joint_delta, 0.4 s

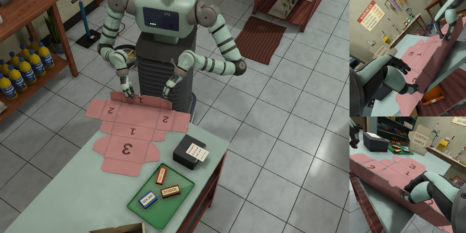R joints 20 21 -25 125 46 -93 73, 436 -68 866, 3 41 -91, 99 8 7, 0, tips 13 33 104, 18 42 105, 4 42 105. L joints 31 47 -38 139 47 -92 79, 415 116 908, 19 -14 -97, -92 32 -23, 40, tips 13 -13 104, 18 -66 105, 3 -65 105. Torso joints 237. Base. Camera 1463 382 2180, -58 -13 -80, -23 97 2

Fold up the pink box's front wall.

R499499496486491514492500t504533480i498479487m500488494 L487501493458465563464501t500500500i500500500m500500500 B500500500
